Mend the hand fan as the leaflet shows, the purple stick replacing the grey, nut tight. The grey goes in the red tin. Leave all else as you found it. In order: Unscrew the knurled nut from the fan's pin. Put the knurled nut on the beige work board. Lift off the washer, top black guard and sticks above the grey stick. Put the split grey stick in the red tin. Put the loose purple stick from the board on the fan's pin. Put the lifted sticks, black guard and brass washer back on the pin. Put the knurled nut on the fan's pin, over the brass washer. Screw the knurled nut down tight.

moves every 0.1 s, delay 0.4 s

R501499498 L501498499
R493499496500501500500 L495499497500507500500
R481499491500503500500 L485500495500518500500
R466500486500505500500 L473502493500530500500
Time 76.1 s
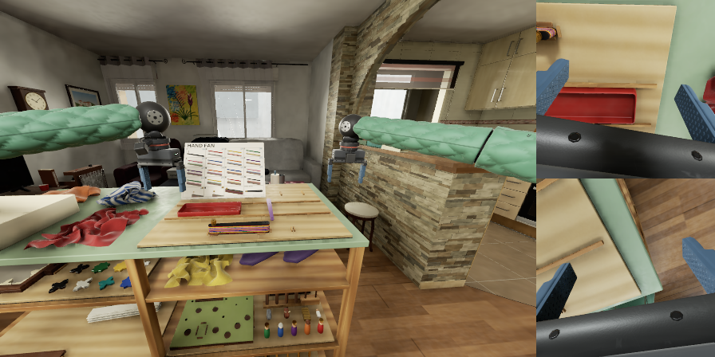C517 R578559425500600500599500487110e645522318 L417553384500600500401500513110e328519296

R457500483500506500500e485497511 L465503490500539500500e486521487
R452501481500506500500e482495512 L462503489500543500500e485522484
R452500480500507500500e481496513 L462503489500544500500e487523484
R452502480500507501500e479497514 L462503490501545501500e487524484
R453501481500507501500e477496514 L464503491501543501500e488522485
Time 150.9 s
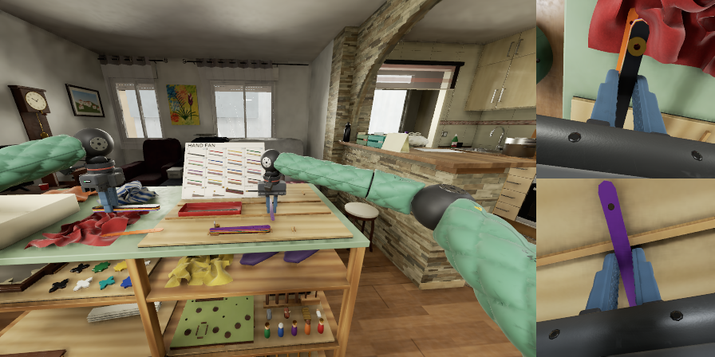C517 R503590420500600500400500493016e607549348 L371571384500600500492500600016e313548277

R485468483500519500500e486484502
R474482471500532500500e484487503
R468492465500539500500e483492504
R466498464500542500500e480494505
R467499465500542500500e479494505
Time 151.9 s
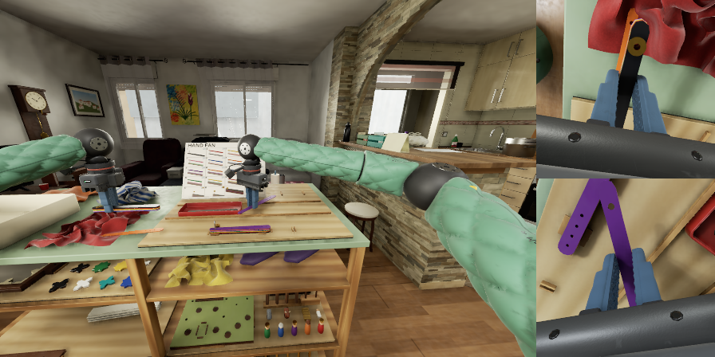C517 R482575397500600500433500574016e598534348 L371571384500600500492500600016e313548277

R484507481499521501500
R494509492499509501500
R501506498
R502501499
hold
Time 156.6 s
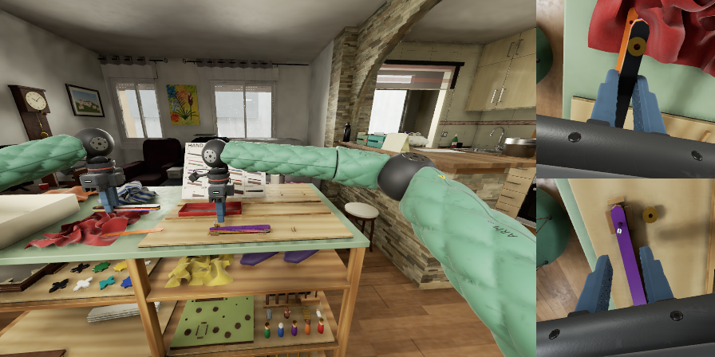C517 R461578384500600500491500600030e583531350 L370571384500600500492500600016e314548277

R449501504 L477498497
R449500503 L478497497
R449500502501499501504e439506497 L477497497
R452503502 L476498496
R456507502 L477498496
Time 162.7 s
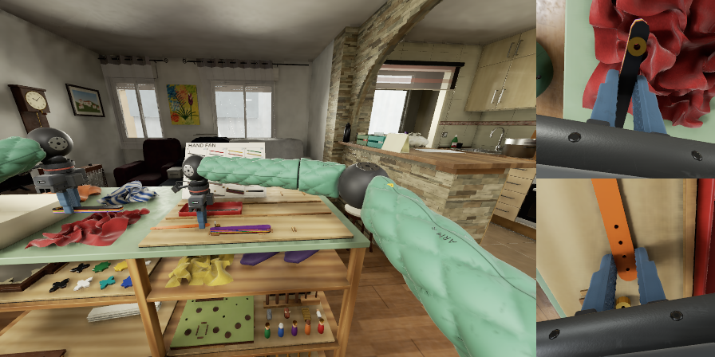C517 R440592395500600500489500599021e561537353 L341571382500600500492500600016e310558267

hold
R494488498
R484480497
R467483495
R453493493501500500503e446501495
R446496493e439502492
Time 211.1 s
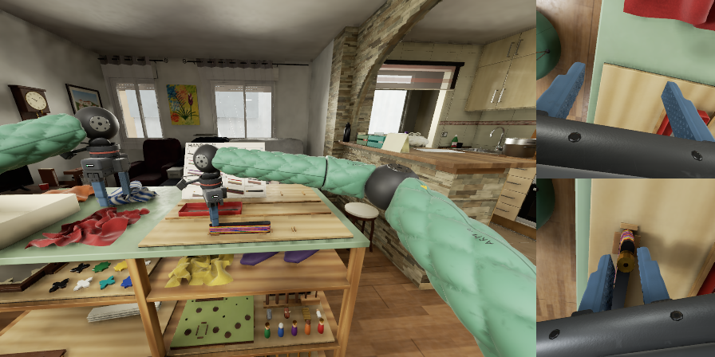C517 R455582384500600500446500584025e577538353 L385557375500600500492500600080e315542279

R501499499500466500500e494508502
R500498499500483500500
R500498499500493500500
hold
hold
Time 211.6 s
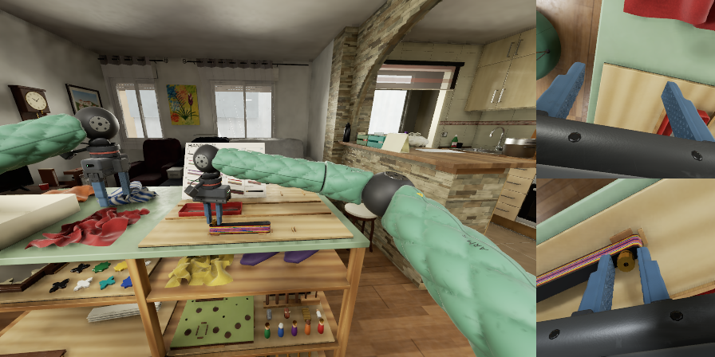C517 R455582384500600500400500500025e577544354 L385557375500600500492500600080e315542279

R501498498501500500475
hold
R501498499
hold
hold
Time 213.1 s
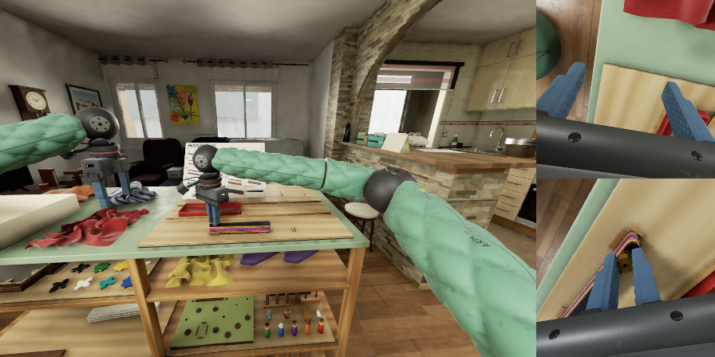C517 R455582384500600500425500566015e577540353 L385557375500600500492500600080e315542279

R501499499500553501500
R501499499501552500500e495491498
R501499499500552500500
R501499498500552500500e494490498
R501499498500553500500
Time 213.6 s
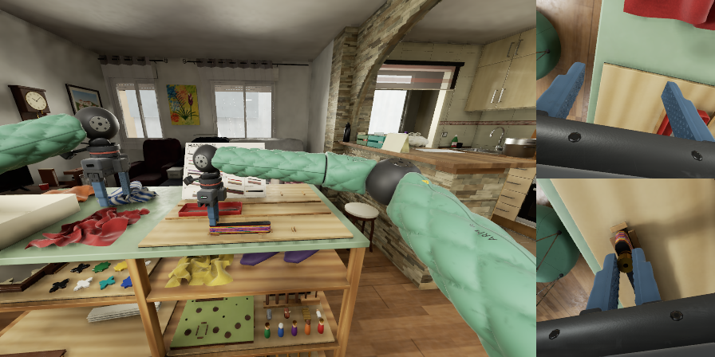C517 R455582384500600500516500599015e577534352 L385557375500600500492500600080e315542279

R501499498500553500500e493489498
R501499499500552500500
R501499498500553500500e492488497
R500499498500550500500
R500499498500535500500
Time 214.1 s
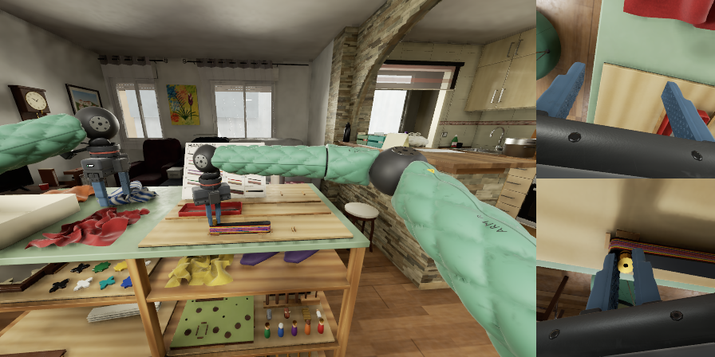C517 R455582384500600500595500531015e577526350 L385557375500600500492500600080e315542279

R500499499500519500500
R501499499500508500500
hold
hold
R501499499500517500500e493496499
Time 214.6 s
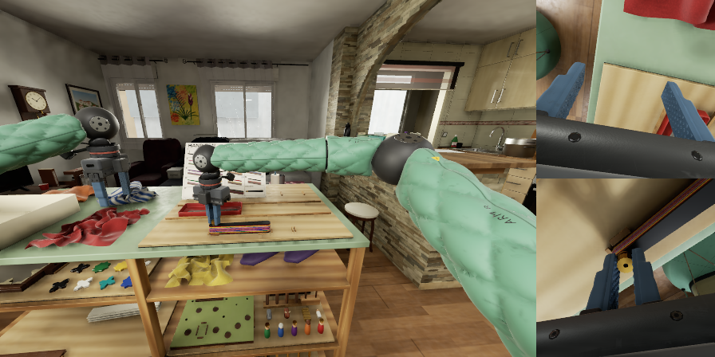C517 R455582384500600500592500461015e576520348 L385557375500600500492500600080e315542279

R501499498500534500500
R501499498501540500500
R500499498500539500500e491490497
R501499499500529500500
R501499499500516500500
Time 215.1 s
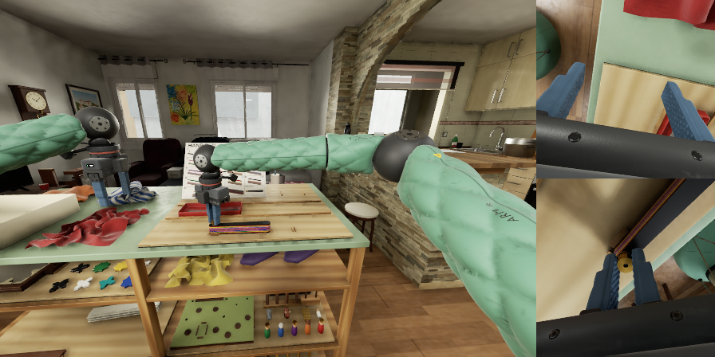C517 R455582384500600500581500442015e576518347 L385557375500600500492500600080e315542279

R501499499500507500500
hold
hold
hold
R502499499500500500516
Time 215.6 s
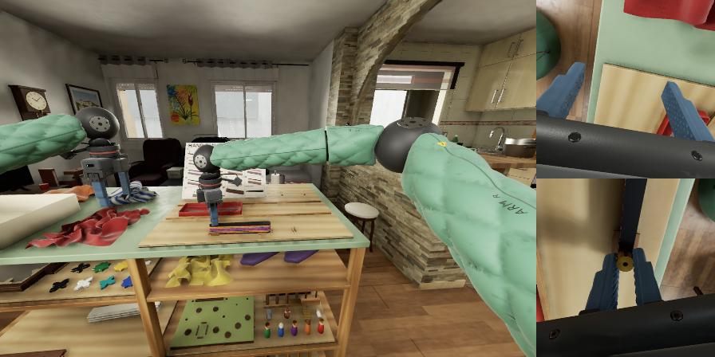C517 R455582384500600500542500409016e575512345 L385557375500600500492500600080e315542279

hold
hold
hold
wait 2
R500486499500500500512
R502472499500500500529
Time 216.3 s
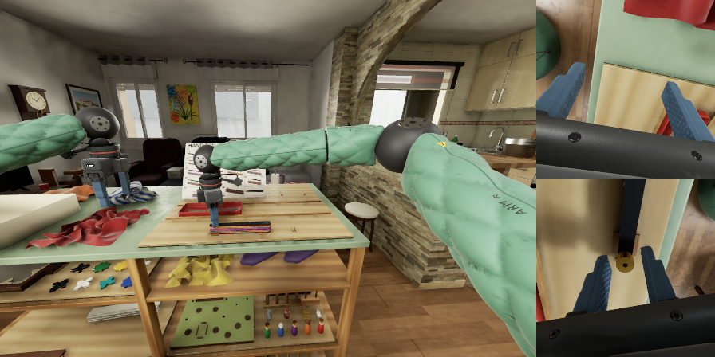C517 R455582384500600500542500409032e575512345 L385557375500600500492500600080e315542279

R510462499e502487494
R520461500500500500506
R534468501
R544480502500500500506
R548485504e534500492
R548486504500500500505e533499491
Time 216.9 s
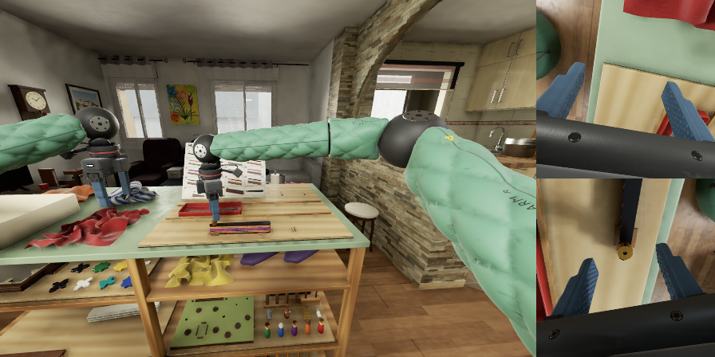C517 R456573384500600500542500409061e576507342 L385557375500600500492500600080e315542279

R547486502e533501491
R544487502e530502491
R535490501
R524493501 L501498499
R511496500
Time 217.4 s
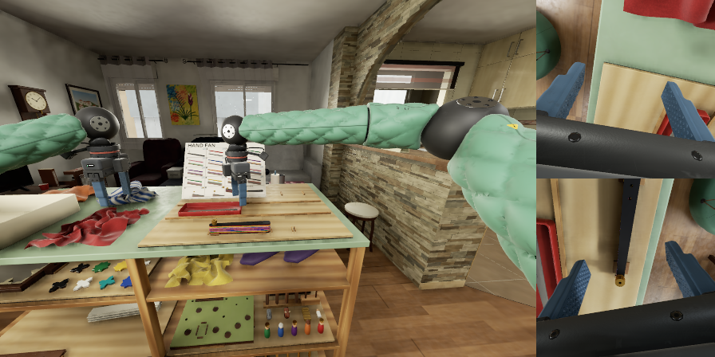C517 R478561386500600500542500409078e596503336 L385557375500600500492500600080e315542279

R504498499500500500503
hold
hold
hold
hold
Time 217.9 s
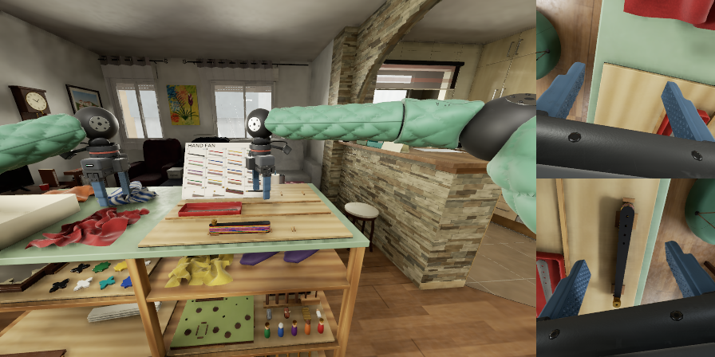C517 R494557387500600500542500409078e608503332 L385557375500600500492500600080e315542279

hold
hold
hold
hold
hold
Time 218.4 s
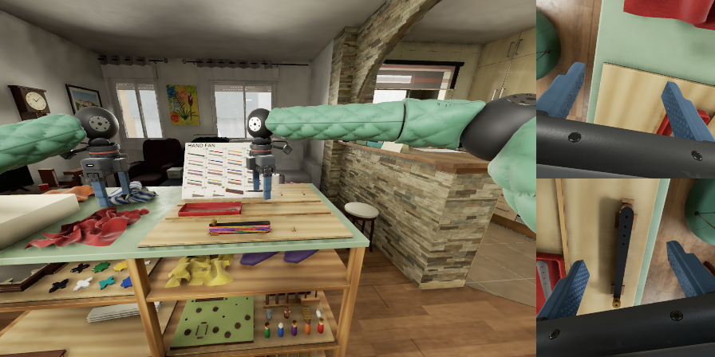C517 R494557387500600500542500409081e609503332 L385557375500600500492500600080e315542279

hold
hold
hold
hold
hold
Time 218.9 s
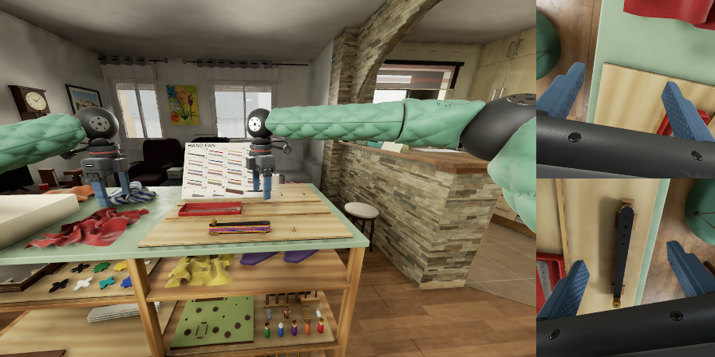C517 R494557387500600500542500409081e609503332 L385557375500600500492500600080e315542279

hold
hold
hold
hold
hold
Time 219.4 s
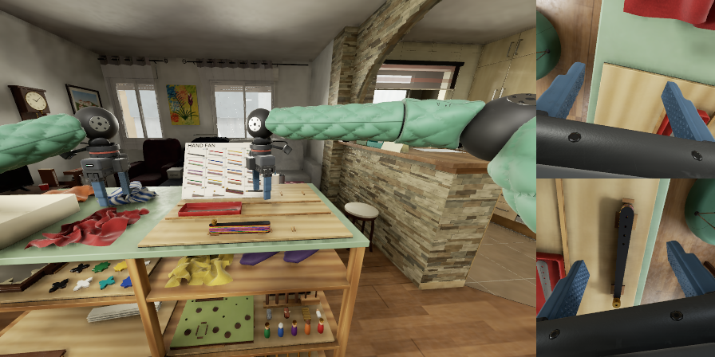C517 R494557387500600500542500409081e609503332 L385557375500600500492500600080e315542279

done
